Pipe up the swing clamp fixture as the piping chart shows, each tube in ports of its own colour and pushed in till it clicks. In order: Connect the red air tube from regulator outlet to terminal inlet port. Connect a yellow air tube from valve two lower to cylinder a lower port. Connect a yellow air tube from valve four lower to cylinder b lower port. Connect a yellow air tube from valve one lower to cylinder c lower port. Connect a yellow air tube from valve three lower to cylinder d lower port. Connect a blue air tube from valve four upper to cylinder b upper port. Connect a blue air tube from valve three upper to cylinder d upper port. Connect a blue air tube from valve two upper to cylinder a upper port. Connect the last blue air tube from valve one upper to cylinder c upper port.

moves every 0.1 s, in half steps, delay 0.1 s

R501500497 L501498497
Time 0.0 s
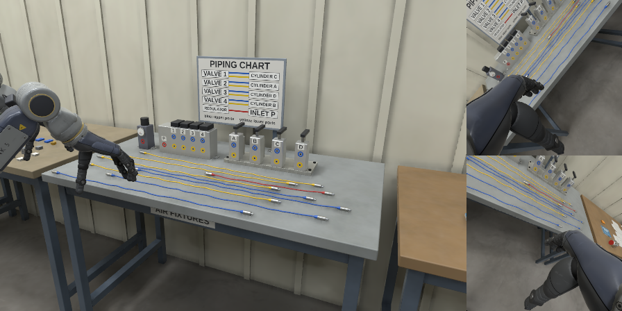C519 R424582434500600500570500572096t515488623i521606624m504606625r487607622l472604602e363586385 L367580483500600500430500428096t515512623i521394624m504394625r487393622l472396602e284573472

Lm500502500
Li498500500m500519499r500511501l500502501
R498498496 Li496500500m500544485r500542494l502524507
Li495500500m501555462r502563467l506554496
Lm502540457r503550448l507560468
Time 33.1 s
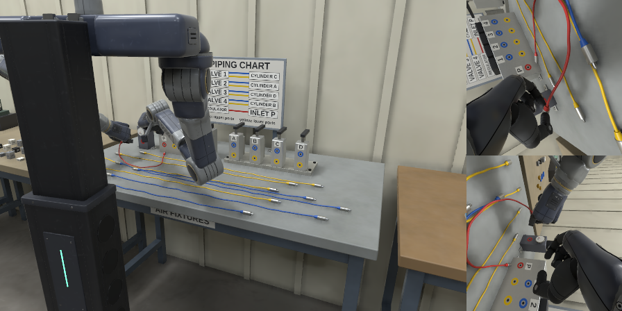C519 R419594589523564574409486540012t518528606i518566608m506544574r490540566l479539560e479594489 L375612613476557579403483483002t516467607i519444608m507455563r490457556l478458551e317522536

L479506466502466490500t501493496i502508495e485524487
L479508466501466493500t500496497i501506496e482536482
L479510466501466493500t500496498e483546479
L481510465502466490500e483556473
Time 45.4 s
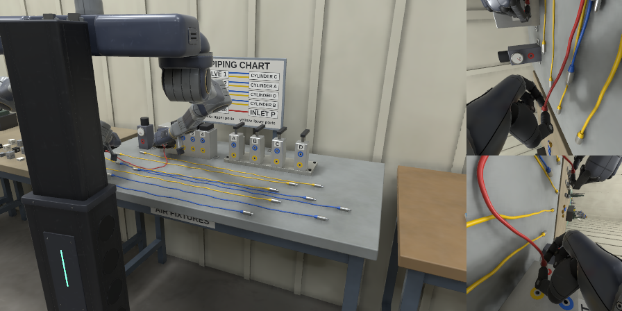C519 R421621620494564577400499494002t518534606i518558608m507545564r490542557l479541552e486547528 L364614594436559550438500421002t518466606i519442608m507455564r490457556l478459551e314544529

R494496492502512504500 L516454524509534509500
R494496492500512504500 L515456522509534509500t501496498i501505497m500500499e489446501
R495496494500512504500 L512460516506536508500t501495498i501506497
R494498492502512504500 L512466512503536507500t501496498l500499500
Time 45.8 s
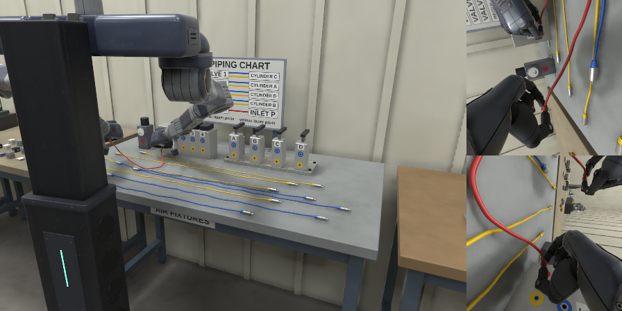C519 R419621619499564577400496503002t518534606i518558608m507545564r490542557l479541552e487549528 L367604600448552568420499440002t518466606i519442608m507455563r490457556l478459551e311532529

R492496493502512504500 L511470508502536508500t500496498
R494496492501512502500 L510472506502536508500t500495498
R494498492501512502500 L512478512502536508500t500494497i501507496
R494498492502512504500 L513488518500534509500t501493497i501508496
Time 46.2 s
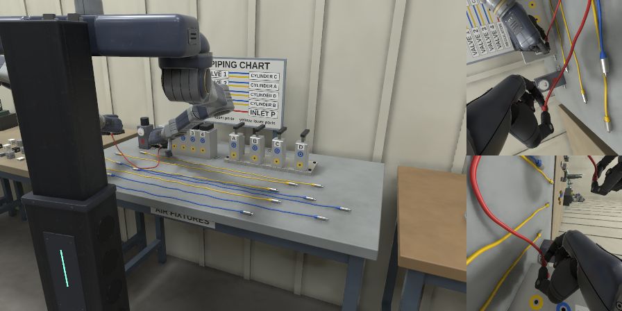C519 R418621618505563577401494512002t518534606i518558608m507545564r490542557l479541552e488551527 L370599603466548581407494464002t518466606i519443608m507455563r490457556l478458551e308523524

R492496493502512504500 L517502527496534511500t501492496i501509495
R495496494500512504500 L521514534494534512500t501493497i501508496
R493496494500512504500 L526524541494534512500t501492496i502509495
R494498492501512502500 L528530544493534512500t501491495
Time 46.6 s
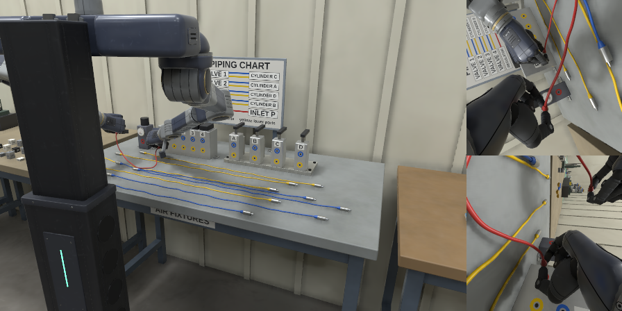C519 R417620618511563577403491521002t518534606i518558608m507545564r490542557l479541552e488555525 L375602611483549586402485489002t518466606i519443608m507455563r490457556l478458551e309524526

R491498491501512502500 L526534545491534513500
R494496492502512504500 L524534542491532513500
R494496492502512504500 L524536537492532515500t500491496i501510494
R495496494502512504500 L523536534491530518500
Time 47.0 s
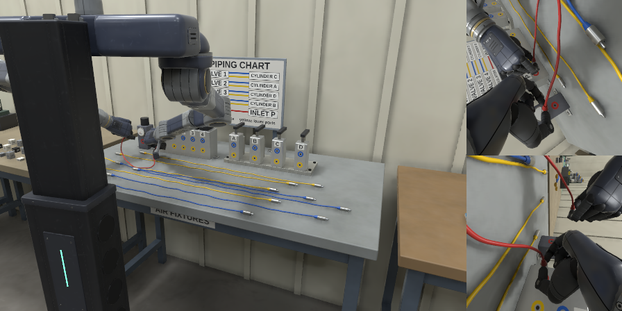C519 R415620616516563576405489530002t518534606i518558608m507545564r490542557l479541552e487560523 L381610621499553585404474515002t518466606i519443608m507455563r490457556l478458551e314534532

R496498495501512502500 L519536531491528518500
R498498501501510502500 L518536529493528517500t501492496i502509495r500500499e546542536
R501502506501508502500 L516532530493522514500t500495497i501506496
R506504513501506502500 L517526532494516512500t500496498i501505497
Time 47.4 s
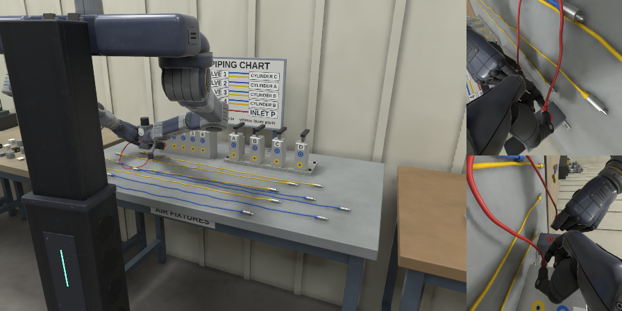C519 R414620617521563574408487537002t518534606i518558608m507545564r490542557l479541552e484563522 L385618628508559580413464535002t518466606i519443608m507455563r490457556l478458551e323541540

R511502519501504502500 L518516529496510506500
R510502522 L517508525r500500501
R510500515 L510502517
R506498508 L506498508
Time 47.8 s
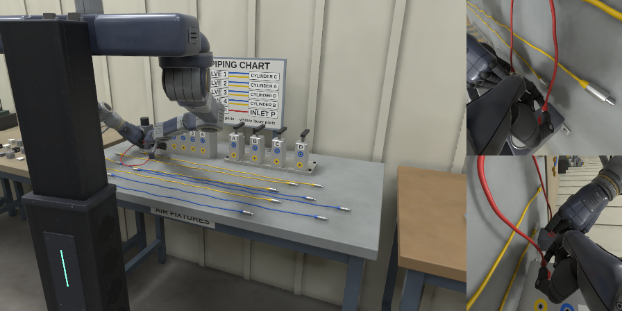C519 R416621621522563574409486539002t518534606i518558608m507545564r490542557l479541552e481563522 L388621634510561579416463540002t518466606i519443608m507455563r490457556l478458551e331544544

L503496501
hold
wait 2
R504498500 L503498501501500502500
R505498502 L504498503
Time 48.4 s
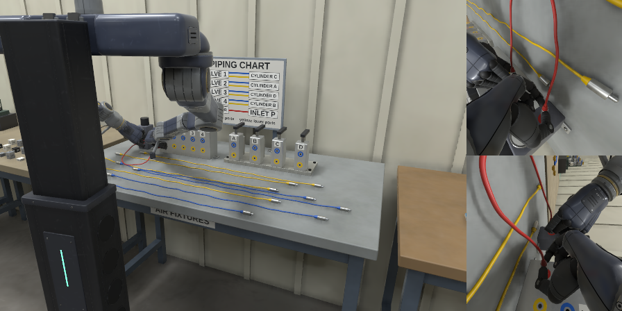C519 R416621622522563574409486539002t518534606i518558608m507545564r490542557l479541552e481563523 L389621634510560579416463539002t518466606i519443608m507455563r490457557l478458551e332544545

R504498505 L504498503
R505498506 L506498504
R504498505 L506498504
R505498502 L504498505
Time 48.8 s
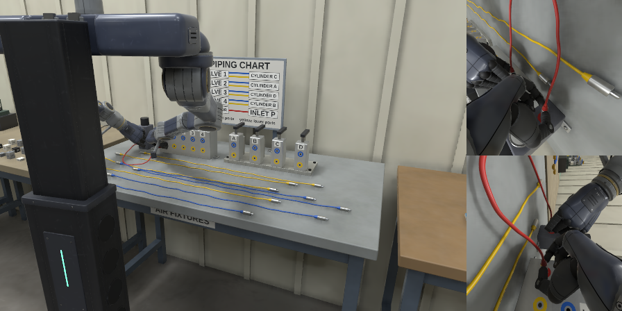C519 R417621624522563574409486539002t518534606i518558608m507545564r490542557l479541552e480562523 L389621636510560579416462539002t518466606i519443608m507455563r490457557l478458551e333545546

R504498500
hold
hold
R503498501t501504498i501495497 L503496501t500495498i501506497m500500501l501501501
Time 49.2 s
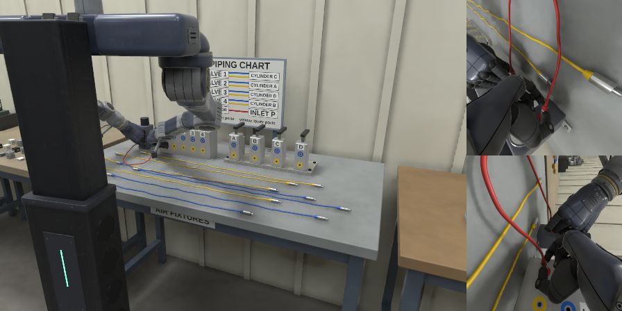C519 R417621624522563574409486538002t518534606i518558608m507545564r490542557l479541552e480562523 L389621636510560579416462539002t518466606i519443608m507455563r490457557l478458551e334545546

Rt501507497i502492496 L504496503t501490495i502510494
R506500504t501511495i502489494 L504498505t501485492i503515491
R509500505t501513493i503487492 L505498506t501482490i503517489
R512500507t501515492i503486491 L507498510t502480488i504519487m500500499l500500499
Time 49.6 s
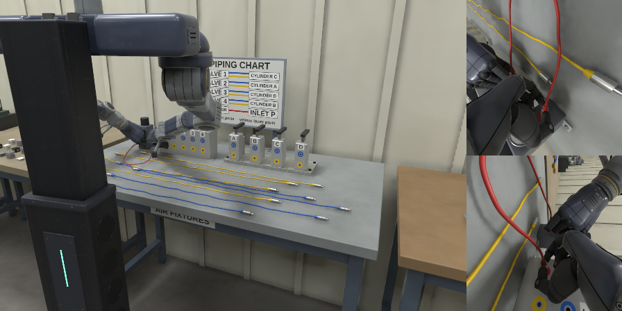C519 R418621625522563574409486538002t518534606i518558608m507545564r490542557l479541552e479562523 L390621637510560579416462540002t519466606i519443608m507455564r490457557l479459552e335545546

R515500508t502517491i504484490m500500499r500501499l500501499 L508498512t501479487i504520486r500500499
R515502508498502501500t502519489i504482488 L506498513l500499499
R513502509t501515492i503485491 L505498511t501484491i503516490
R512502507500502500500t500505497i501495497m500500501l500499501 Lt500494497i501506497l500500501
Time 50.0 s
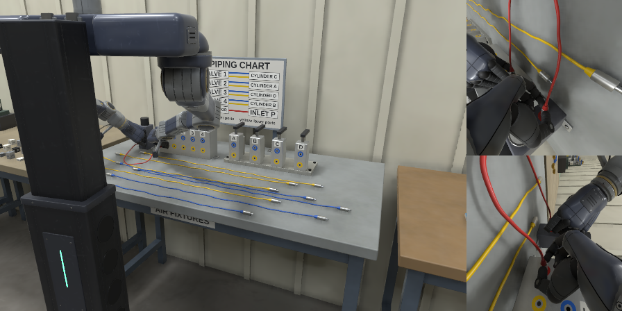C519 R418621625521564574409486538002t519534606i518558607m507545563r490543556l478542551e479561524 L390621638510560579416462540002t519466606i519443608m507455563r490457556l478458551e336546547

R510500506t500499500i500501500m500500501r500499501 L505498506t500501500i499500500r500500501l500501501
R508500503t500497500i499502500 L504498505t499503500i499498500
R504500498t500497501i499502500 L502498499t499504500i499497500
R498498492t500498500 L500498491t500503500
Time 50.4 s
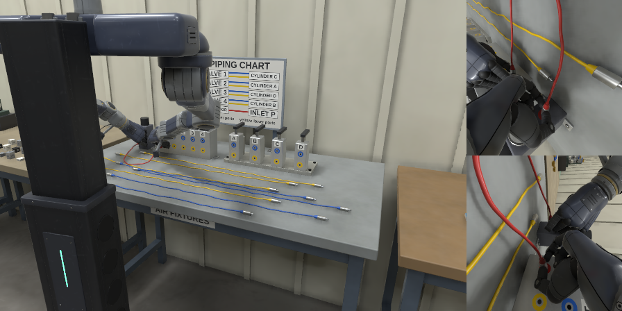C519 R419621626522564574409486539005t519533605i518560608m507545564r490542557l478541552e479561524 L391621639510560579416462539005t519468606i518441608m507455563r490457557l478459552e336546547

R496496487t500498500i500502500 L495496485t500503500i500497500
R491500471500502500500 L485496474502498499500t500501500i500496500m500501504r500501502l500500502
R486504460i500502500 L477498466m500501505r500502503l501501504
R491502471500502500500t499499500m500499505r500499504l500500502 L484500476502498499500t499499500m500501507r500502504
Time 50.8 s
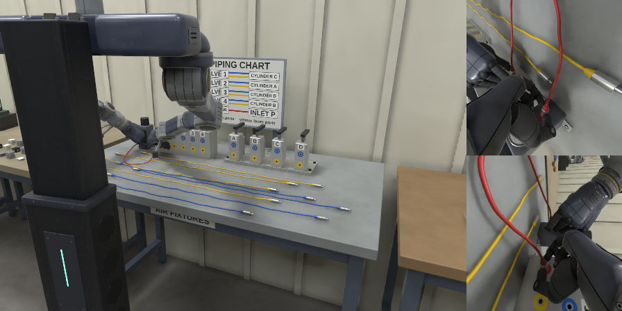C519 R417622622523564573409486540008t519530606i518562607m507545564r490542557l478541552e481564522 L388621635510560580416462538009t519471606i518437608m507456565r490458558l478459553e331545544

Ri500501500m500500506l501498505 L496500491m500500506r500502504l500500503
Rm500500506 L503500496m499500505r500502503l500500503
Rt500500501m500500506r500498503l500500503 Lr500500502l500500502
Rt500500501r500498503l500500503 Lm500500502r500500502l500500502
